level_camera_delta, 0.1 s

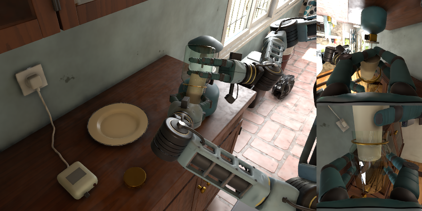R 113 361 588, -96 -22 -14, 24 -48 -85, 70, tips 19 -41 130, 19 45 131, -19 45 131, -19 -41 131. L 99 444 535, 32 31 90, -95 6 31, 0, tips 19 16 131, 19 6 120, -19 -27 132, -19 27 132. Camera 661, 0 65 76, 100 -1 0

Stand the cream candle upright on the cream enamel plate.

R501490506500500500485t500546486i500433464m500433464r500563466 L499512493t500499500i500501499m500524493r500477493
